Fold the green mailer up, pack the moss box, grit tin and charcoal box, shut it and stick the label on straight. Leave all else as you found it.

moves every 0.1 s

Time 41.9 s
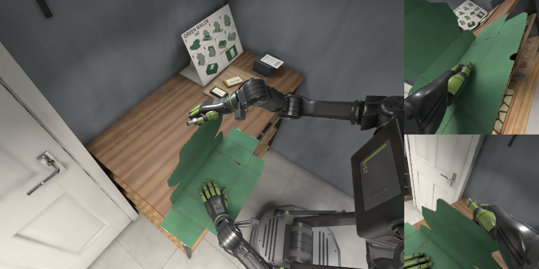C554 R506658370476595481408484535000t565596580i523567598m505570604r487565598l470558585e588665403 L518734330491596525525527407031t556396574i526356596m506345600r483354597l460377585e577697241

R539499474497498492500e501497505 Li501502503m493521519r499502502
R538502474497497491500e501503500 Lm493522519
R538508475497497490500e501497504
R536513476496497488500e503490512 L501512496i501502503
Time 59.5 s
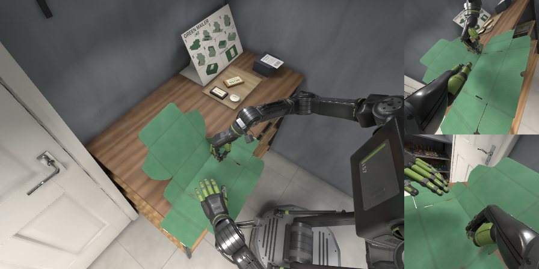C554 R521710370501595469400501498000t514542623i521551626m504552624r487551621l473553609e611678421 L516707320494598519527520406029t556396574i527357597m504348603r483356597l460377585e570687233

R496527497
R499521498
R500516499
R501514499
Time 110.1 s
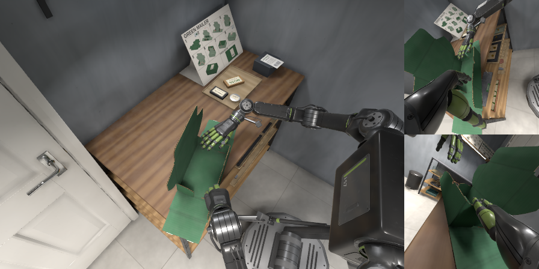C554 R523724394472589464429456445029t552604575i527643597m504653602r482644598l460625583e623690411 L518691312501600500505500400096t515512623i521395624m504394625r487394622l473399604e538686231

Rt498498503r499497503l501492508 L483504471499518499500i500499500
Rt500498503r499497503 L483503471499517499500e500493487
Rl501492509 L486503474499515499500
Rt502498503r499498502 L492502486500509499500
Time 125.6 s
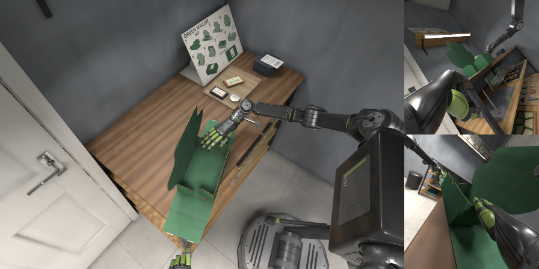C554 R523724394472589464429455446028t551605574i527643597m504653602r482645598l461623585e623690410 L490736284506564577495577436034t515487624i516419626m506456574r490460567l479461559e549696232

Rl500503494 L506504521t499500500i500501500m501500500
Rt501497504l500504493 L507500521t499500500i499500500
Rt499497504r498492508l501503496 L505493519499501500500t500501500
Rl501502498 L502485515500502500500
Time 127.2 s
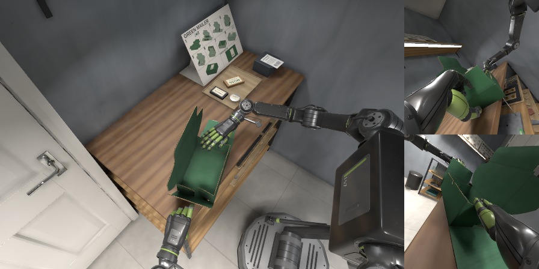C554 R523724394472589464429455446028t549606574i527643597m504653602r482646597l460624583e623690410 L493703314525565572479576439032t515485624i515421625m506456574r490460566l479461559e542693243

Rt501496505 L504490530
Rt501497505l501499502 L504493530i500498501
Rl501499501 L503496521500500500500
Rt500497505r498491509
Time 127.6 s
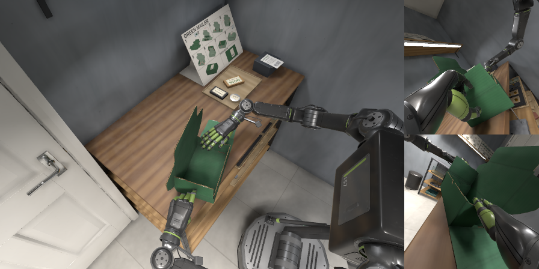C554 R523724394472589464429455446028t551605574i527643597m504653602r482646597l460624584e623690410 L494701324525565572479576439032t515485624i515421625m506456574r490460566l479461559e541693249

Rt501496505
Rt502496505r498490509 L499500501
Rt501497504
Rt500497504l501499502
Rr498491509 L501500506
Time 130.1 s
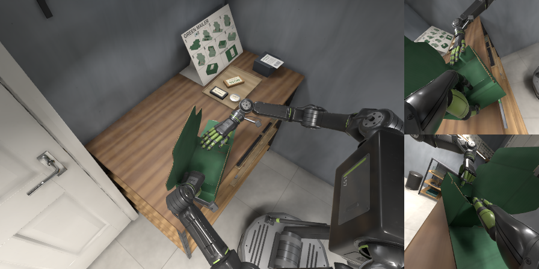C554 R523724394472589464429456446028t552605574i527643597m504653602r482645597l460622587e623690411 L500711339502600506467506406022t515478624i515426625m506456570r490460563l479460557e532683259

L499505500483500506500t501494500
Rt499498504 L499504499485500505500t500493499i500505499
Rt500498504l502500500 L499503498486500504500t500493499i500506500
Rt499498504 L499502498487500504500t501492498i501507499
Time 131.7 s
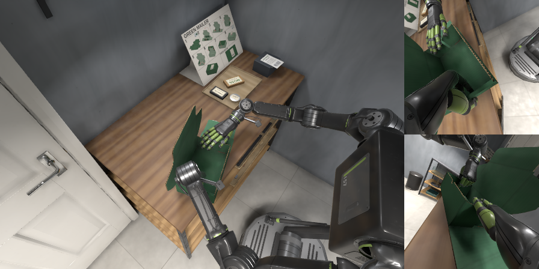C554 R523724395472589464429455446028t551605574i527643597m504653602r482645597l461623584e623690411 L498713336488594467469465412000t516462622i516441624m506455569r490459561l478459555e528676268

Rt502496505 L498499495513500495500t502483493i503518493r500500499l500500499
Rt501496505l500501499 L498498495516499494500t502482493i503518493m500501498
Rt501497505 L498497494517499494500t503479492i503518493m500501498r500499499
Rt501497505l500501500 L497497493518499494500t503476490m500501498
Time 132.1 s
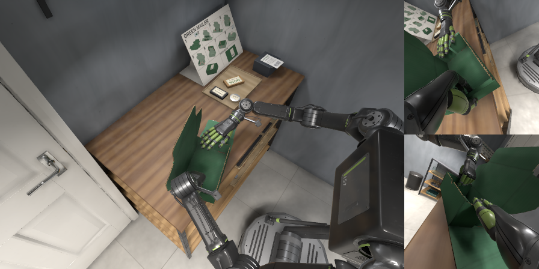C554 R522724395472589463429455446029t551605574i527643597m504653602r483645598l461623583e622690411 L499712336496599487467486407000t516464623i517445623m506453570r490459560l478459554e529680261

R503517497t500497505 L496498493518499494500t503474489i503516493m500501499
R503517497 L496498494513499495500t504471487r500500499l501500499
Lt504470486i503515492m500502499
Rt499498504l500500501 Lt504469485i503516492
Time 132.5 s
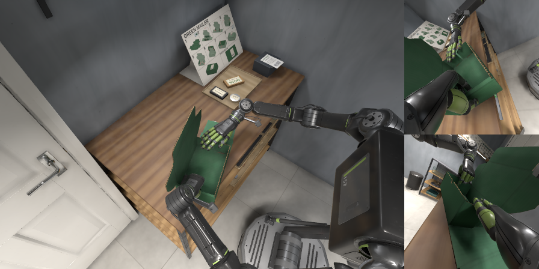C554 R522724394472589464429456446028t550605574i527643597m504653602r482644598l460624584e622690411 L499712336501600502466503406002t516465624i517447623m506450572r490458559l479459553e531683257

Rr497493508 Lt505468484i504517491m500503498
Lt505467484i503519490r500499499
R503513497 Lt505467483
R503508497r498491509 Lt505466482i504520489m501503497l500499499
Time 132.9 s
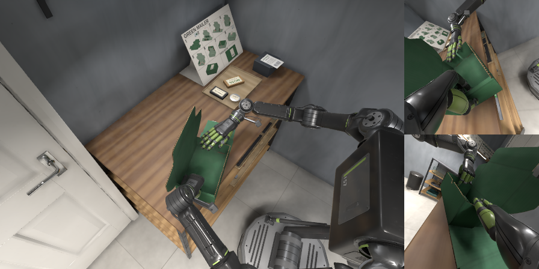C554 R523724394472589464429456445028t550605575i527643597m504653602r481646597l460624585e623690411 L499712336501600503466503406002t516465624i517447623m506449572r490458558l479459553e532683257

R503503497t500498503r499491510 Lt505465482i504521489
R502499497r500492508 Lt506464481i505521488r500500499
R502499497r500492508 Lt506463480i504522488
R502501498t502500499r500494506 Lt506462479i505523487m500503497
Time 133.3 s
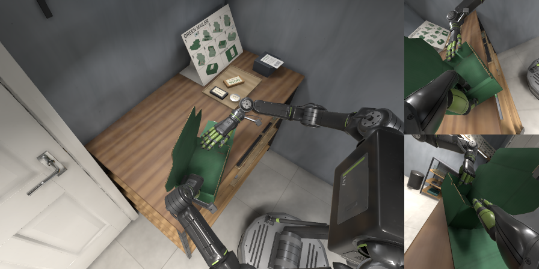C554 R523722394474590465428458445030t550603578i527643597m504653602r481641602l459623585e623689412 L498712335501600502466503406002t516465624i517447623m506449571r490458557l478459552e531683256

Rt505500497r500497502 Lt506461478
Rt505500497r500498501 Lt507460477i506524486l500500499
Rt504500498r500499500 Lt506463479i505524486m500503497r500499499
Rr499499499l502501498 L500502498t506467484i504519490
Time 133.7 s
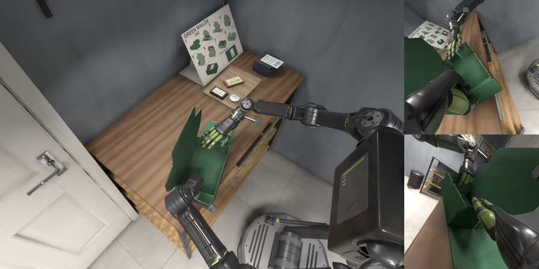C554 R523722394474590465428458445030t555604575i527643597m504653602r483640603l459623586e623689412 L498712335501600502466503406002t516465624i517447623m506448571r490457557l478459551e531683256

Rr499499498 L500505498t505472487i503514493
Rr499499498 L500507498t505475489i502511495
Rr500499498l502501497 L500510498t504477490i501509496
Rr500500499l502501497 L500513498t504478492i500507497
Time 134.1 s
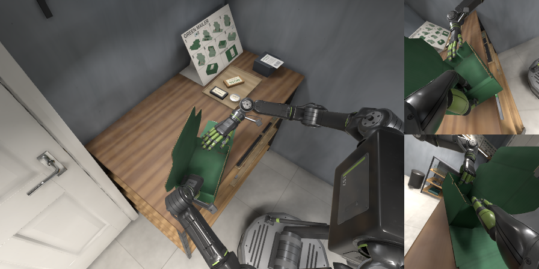C554 R524723394475590465428459444030t555604574i527643597m504653602r482640601l460623585e623689412 L498712336500600503466503406003t517466623i517447623m506448570r490457556l478459551e532683256

Rr500501499l501501497 L500515497t501480493i502510495
Rr500503498l500502496 L500517497t500481493i501509496
Rr500503498l500502496 L500517497
Rt499501500r500502499l500502495 L500518496t501480493i501507497
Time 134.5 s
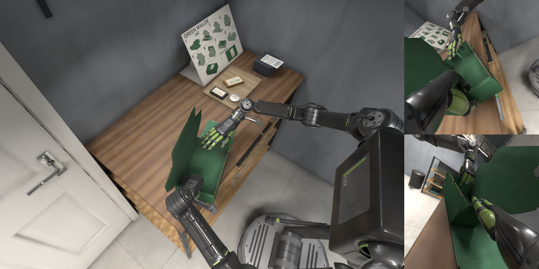C554 R524723394475591465428459444030t555604574i527643597m504653602r482643598l461624584e623689412 L498713336500600504467504406004t516468624i517449622m506449568r490457556l478459551e532684257

Rl499503494 L500519496t501480494i501506498
Rt499500500l499503494 L500520496
Rt500500501l499502496 L500520496t501480494
Rr501500501l499500499
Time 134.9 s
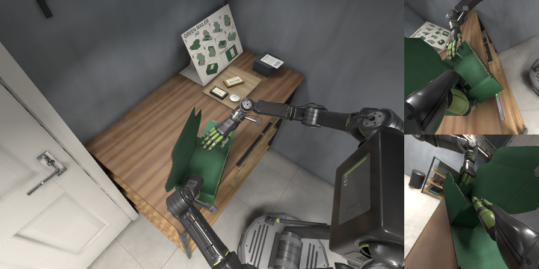C554 R524723394475591465428459444029t555604574i527643597m504653602r482644598l460625582e623689412 L498714336499600504466504406004t516469624i517450622m506449568r490456555l478459551e532684257

Rl499500500 Lm500502500
Rr500501500
hold
hold
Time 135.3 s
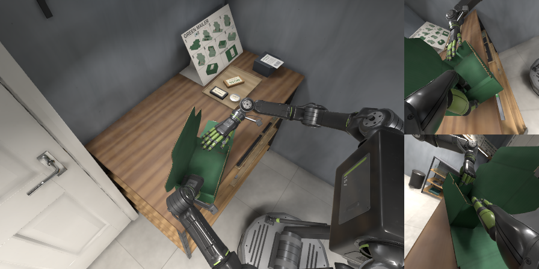C554 R524723394475591465428459444030t556604575i527643597m504653602r482647596l460625583e623689412 L498714336499600504466504406004t517469624i517450622m506449568r490456554l478459551e532684257

Rr500498503 L500515495
Rr500497503 L500511495
Rr500496504 L500507495
Rr500499500 L500505495
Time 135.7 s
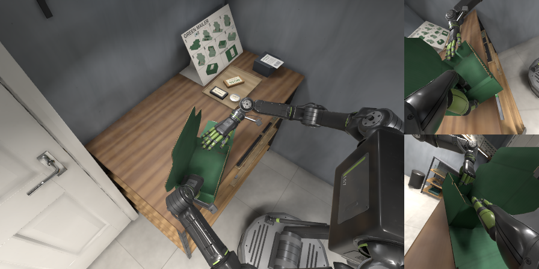C554 R523723394475590465428459444030t556604575i527643597m504653602r484644599l459625583e623689412 L498713336500600503466503406004t516468624i517449622m506449568r490456555l478459551e532684257

Rr499500499l500499501 L499503496t501480493
L499502496
Rr498501498l500500499
Rr498501498l500501498
Rr498501498l500501498
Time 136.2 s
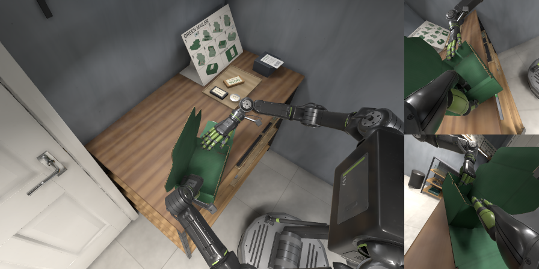C554 R523723394475590465428458444030t556604575i527643597m504653602r483645598l460622586e623689412 L498713336500600503466503406004t516468624i517449622m506449569r490456555l478458551e532684257

Rr498500497
Rl500501499 Lt502479492i502508496m500502500
Rl500501499 L501502498499499499500t503467485i504519489m500503500
Rr501500501l500501499 L501501499497499500500t504462482i505523486
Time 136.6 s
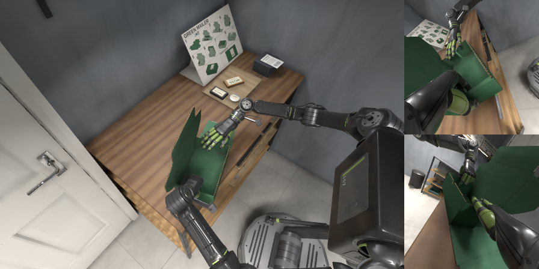C554 R523723394475591465428459444030t555604575i527643597m504653602r481644596l460624585e623689412 L498713336500600501467501406003t516467624i517449622m506449568r490456555l478458551e532683257

Rr501499503l500500499 L502501500495499501500t503469487i503517491m500502500
Rl500500499 L503500501494499501500t502476491i502512494
Rt500500499r500501500 L503499502494500501500t501490497i501505498m501500500
Rr500501500l499500499 L503498503494500502500t500501500i500501500m500499500r500500499
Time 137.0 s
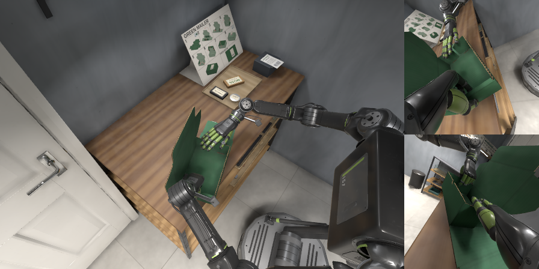C554 R523723394475591465428459444030t555604574i527643597m504653602r482646597l461623585e623689412 L498713336497600491468491406003t516468625i517449622m506450568r490457556l478459551e530682259

Rr500500499 L503498503494500502500t500502500i500498500r500500499
Rt499501500r500500499l499500498 L503497503494500502500t500499500i500501500
Rt500500501r500499501l499501497 L502497503494500502500t500499499i500499500
R501501499r500499501l500502496 L502497503494500502500t500503499i499494501m500501501r500500502l500501501
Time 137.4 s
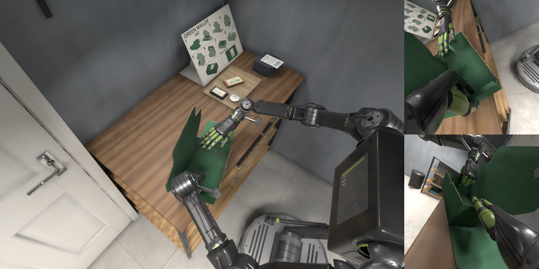C554 R523723394475590465428459444030t556604574i527643597m504653602r482645597l460622586e623689412 L499713337494598482468481407010t515473625i517447622m506450569r490457555l478459551e529679263

Rr500500499l500503495 L502498501496499502500i499487502m500504503r500502504l501502503
Rr500499500l500504494 L501499500498500501500i498484503m500503502r500504505l501502505
Rr500500499l500502497 Lt500498499i499486502m500504503r499501504
Rr500499500 Li499490501m500503502r500501503
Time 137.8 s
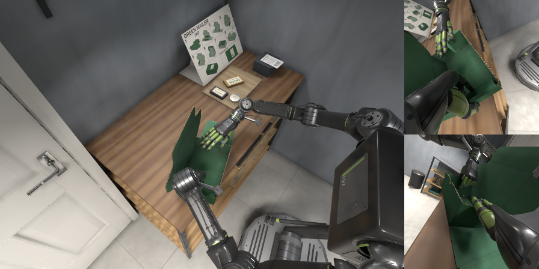C554 R523723394475590465428459444030t556604574i527643597m504653602r482645598l460623585e623689412 L499713338493597479468478408019t515476624i515429625m506454572r490459561l479461556e529678264

Rr500500498 Lm500503503r500500505l500500504
Rr500500498l500501499 Lt500489498i501512498m500502500r500500504l500500503
Rr500501497 L501498499t502476494i504528492m500501497r500499500l500499500
Rr500501496 L502498498t504463485i506540483r500500497l501500497
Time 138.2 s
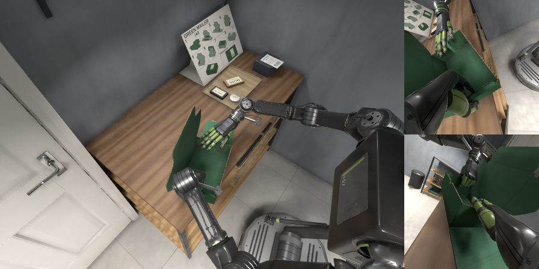C554 R523723394475590465428459444030t556604574i527643597m504653602r483645597l460623585e623689412 L499713337493597479468478408002t516467623i518443622m506457572r490459564l478460558e529678264

Rt499500500r500502495 Lt504463483i505531485m500500497r500500497l501499497
Rr499502495 Lt502474489i502514494m500500497r500500497l501499498
Rr500500501l500500499 Lt501482494i500506499r500500497l500499498
Rr500498504 Lt500490497i498500501m500500497l500500498
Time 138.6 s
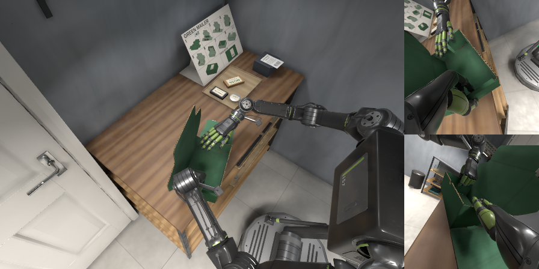C554 R523723394476591465428459444029t554604574i527643597m504653602r482647594l460623585e623689412 L499713337493597479468478408000t517465623i518446622m506456570r490459560l479460554e529678264

Rt499500501 Lt499496499i497495502m500500497r500499497l500500498
R501504499l500500499 Lt500498499i499493502l500499498
R501507498 Lt500499500i499492502m500500497
R501509498t501499501 Lt499500500
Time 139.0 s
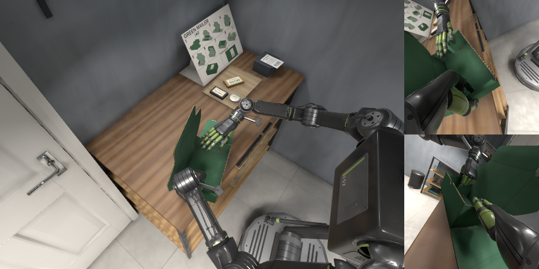C554 R523723394475590465428458445028t553605574i527643597m504653602r482645597l461623585e623689412 L500712337493597479468478408006t516467624i516437625m506455566r490458558l478459552e529678264

R501511499t503499501l499500499 Lt499501500i499497501m500501500r500500501l500501501
R502512499l499500498 Lt500499500i500501500m500501502r500500503l500501502
R502513499t504498502l498500499 Li500501500m500501503l501501503
R502514499t502498503r499499502l498500498 L500500499t500499500m500500503r500501503l501501503
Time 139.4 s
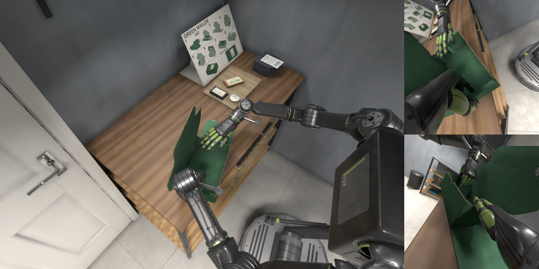C554 R523724394473590464428457445028t554606572i527643597m504653602r483647595l461624584e623690411 L500712337493598479468478408007t516468624i516435625m506457568r490458560l479460555e529678264

Rl497501497 Lm500500503r500501503
R503513498r498496504l498502496 Li500501500m500500503l500500502
Rr497494507l500502498
Rt506495504r497494507 Lm500500502r500500501
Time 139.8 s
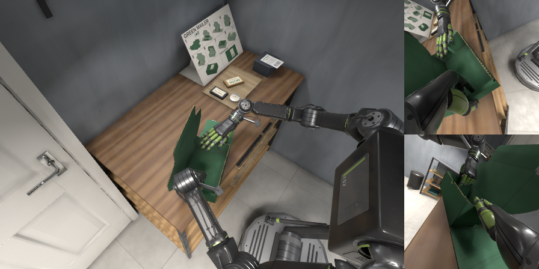C554 R522725394474590464428457445027t551607572i527643597m504653602r484648594l459624584e622690411 L500712337493598479468478408007t516468624i516435625m506457571r490459563l479460557e529678264

Rt507495504r496496505l501500500 Ll500500501
R504513498t509494505r496495506l501500500 Li500501500r500500501
R504514498t508494505r496494507l501501499 L500500499499500500500t500497499i501506498
R504515498t509493505r495493508l501500499 L499501498496500501500t501483494i503520493m500500499r500500499l500500499
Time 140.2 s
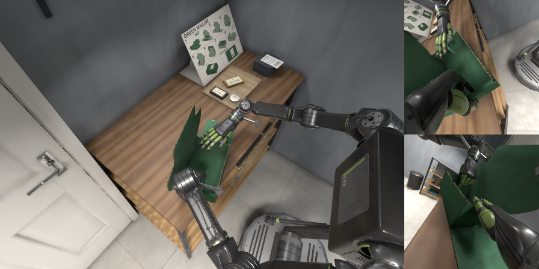C554 R522724394474590464428457446028t553606573i527643597m504653602r484647594l459624584e622690411 L500713337493597478468477408005t516467624i516437625m506457572r490459564l479460558e529678264

R504516498r495493508 L498501496494500502500t503468486i505532486m500500497r499500497l500500498
Rt508494505r495492509l501500500 L496501495493500503500t505462479i507534481m500500497
Rt508493505l501499501 L496501495493500503500i506529483m500500497r500500497l501499498
Rt506494505r495492509 L496501495495500502500t505465480i506530483m500500497r500499497l501499498
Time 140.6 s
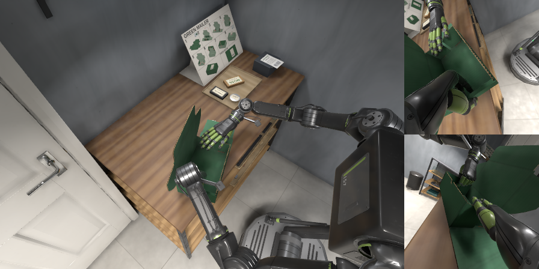C554 R522724395473589464428456446029t554604574i527643597m504653602r483646596l460623584e622690411 L499713336490594469469467411000t516462622i516444623m506456569r490459560l479460555e528676267

Rt508494505r495492509l501499501 Lm500500497l501499498
Rt507494505l501498502 Lm500500497r500499497l500500498
Rr495492508 Li507531482m500500497l500500498
Rt506494505r495491509l501498502
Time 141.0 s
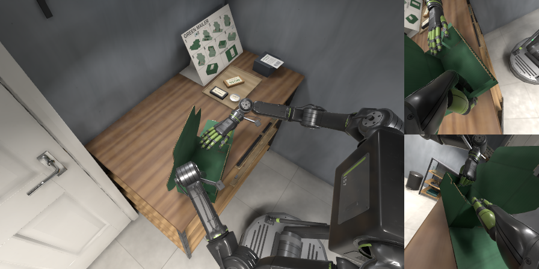C554 R522724395473589464428456446030t555604575i527643597m504653602r483645597l460622586e622690411 L499713336490594469469467411000t516462622i516443623m506455566r490458557l479459552e528676267

Rt506495504 L497501494500499500500m500500497r500499498l500499498
Rt508494504 L497500494507499498500
Rt508495503 L496499493513500496500
Rt505495503 L496498492515500495500
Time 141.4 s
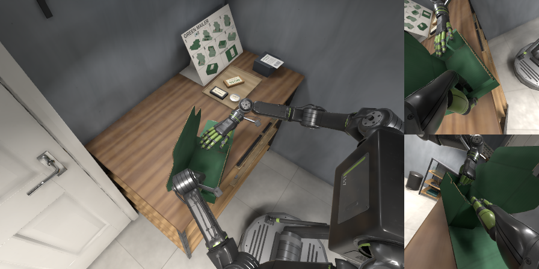C554 R522724395473589464428456446031t559603574i527643597m504653602r481644598l460621586e622690410 L499713336494598481467480408000t516463623i517445623m506453564r490458556l478458551e529678263

Rt504496504r496493507l502500501 L497498494517499494500t505463478i506528483
Rt503496504 L498498494518499494500
Rt505495504 L497499494516499494500
Rt503495505l501501499 L497500494510499496500t506460477i505525485m500502500
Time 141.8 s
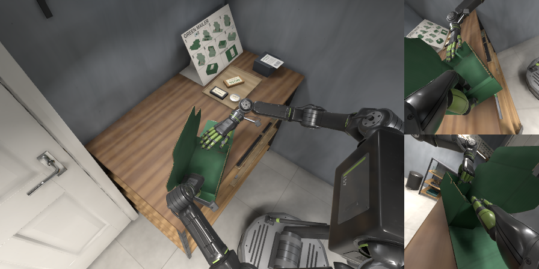C554 R522724395473589464428456446030t557603574i527643597m504653602r481644598l460621587e622690410 L499712336501600502467502406000t516464623i517447622m506452563r490457556l478458551e531683257

Rt504495505r497493507l501502499 L498500495505499498500
hold
Rt502497504l501502498
R504516496t504496504r498494507
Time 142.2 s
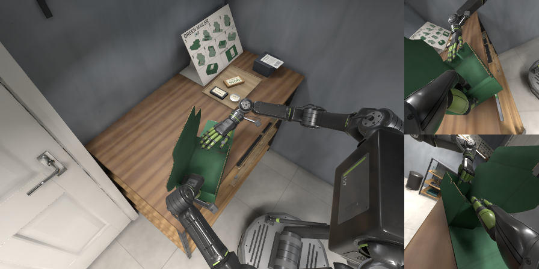C554 R522724395473589464428456446030t557603574i527643597m504653602r481644598l460622587e622690411 L499712336501600504467504406000t516464623i517447622m506452564r490457556l478458551e532684256

R504512496t503496504l502502497
R503507497t502496504r498493507l502501498
R503503497r498494507l502502498
R503501497r498494506
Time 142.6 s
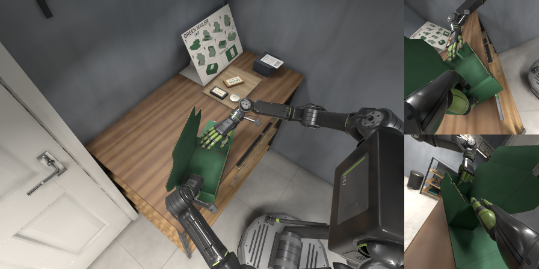C554 R523723394474590464428458445033t557601577i527643597m504653602r481645598l460623585e622690411 L498712335501600504467504406000t516464623i517447622m506452563r490457556l478458551e532684256

R502501497t501498502
Rt499499502r499495505
Rt497500502r499496504l501502498 Lt506460476i505525486m500502500
Rt497501501r500496503
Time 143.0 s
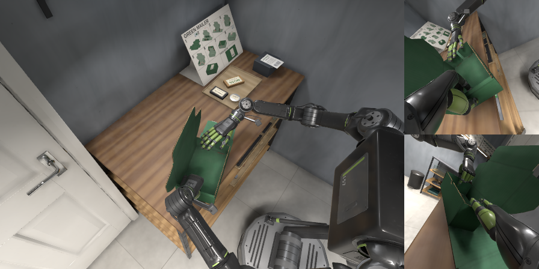C554 R523723394475590465428458445033t556601578i527643597m504653602r481642600l460624584e623689411 L498712335501600504467504406000t516464623i517447623m506452563r490457556l478458551e532684256

Rt497501500r500497503l501502497
Rt497501500l501500500 L500501498
Rt497502499r501497503l501499501 L500503498t505467482i504518490
Rt496503499r501498502l501500499 L500505498t505471486i503514493
